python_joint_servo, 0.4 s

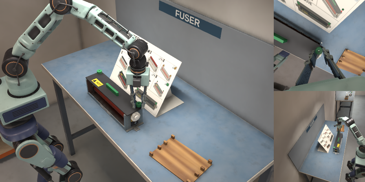R joints 24 40 -32 87 23 60 -108, 415 -395 130, -1 0 -100, 72 -69 0, 26. Torso joints 388. Base. Camera -201 -1255 1013, 46 65 -61, 81 -59 -2
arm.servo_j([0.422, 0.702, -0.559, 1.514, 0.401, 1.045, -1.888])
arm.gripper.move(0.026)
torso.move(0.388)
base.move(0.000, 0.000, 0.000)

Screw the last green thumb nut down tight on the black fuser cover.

arm.servo_j([0.304, 0.773, -0.762, 1.504, 0.561, 1.096, -1.087])
arm.gripper.move(0.021)
